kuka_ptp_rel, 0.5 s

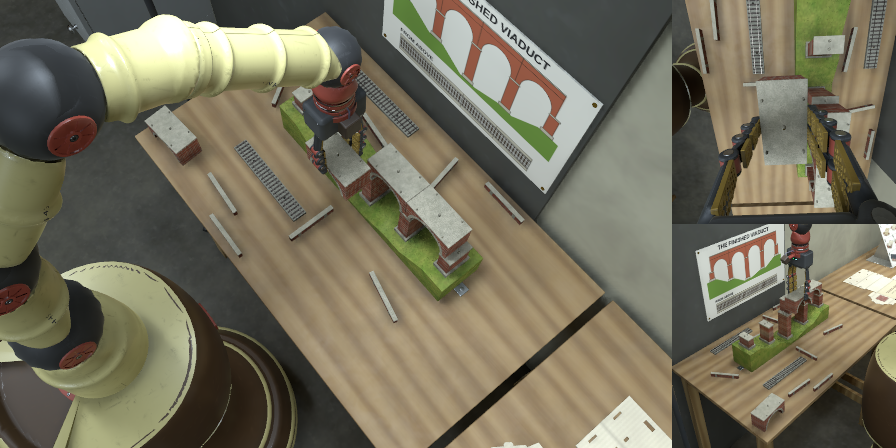R joints -2 4 29 97 0 49 92, 551 15 278, 0 0 -100, 100 0 0, 57. Torso joints 258. Base. Camera 223 -429 1298, 22 31 -93, 78 -63 -3

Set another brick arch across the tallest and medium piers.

PTP_REL {A1 -4.19, A2 10.53, A3 -3.52, A4 -12.23, A5 -0.33, A6 5.47, A7 4.89}
GRIP(47.8)
